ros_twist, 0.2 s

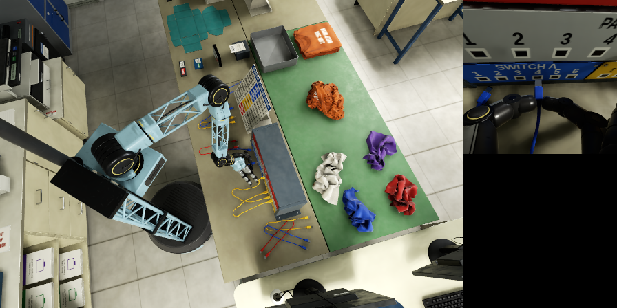R 493 -415 48, 43 -56 -71, -78 -62 2, 6, tips 0 -17 158, 30 129 152, 0 13 160, -30 126 155. Camera -26 -639 1659, 30 22 -93, 48 -88 -5

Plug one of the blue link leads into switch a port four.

twist: {linear: {x: 0.009, y: -0.009, z: -0.001}, angular: {x: 0.00, y: 0.00, z: 0.00}}
gripper: {position: 0.000}
thumb: {thumb_x: 0.000, thumb_y: 0.000, thumb_z: 0.000}
index: {index_x: 0.000, index_y: 0.000, index_z: 0.000}
middle: {middle_x: 0.000, middle_y: 0.000, middle_z: 0.000}
ring: {ring_x: 0.000, ring_y: 0.000, ring_z: 0.000}
